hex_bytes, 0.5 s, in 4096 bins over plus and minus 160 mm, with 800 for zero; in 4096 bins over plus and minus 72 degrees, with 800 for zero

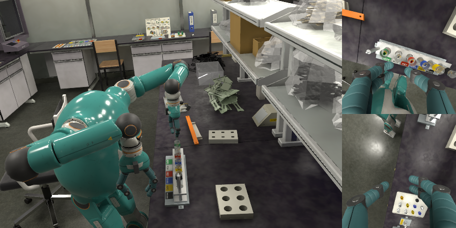R -150 602 747, 0 100 0, 96 0 27, 42, tips 0 -30 146, 12 29 146, -12 29 147. L -33 686 1283, 0 100 0, 25 0 -97, 22, tips 0 20 146, 12 -19 147, -12 -19 146. Base. Camera 1702, -3 42 91, 100 8 0

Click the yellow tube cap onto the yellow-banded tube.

800800800800800800AAE8008008008008008008008008007FC8037FC800800800D208008008008008008008008008007238AE800
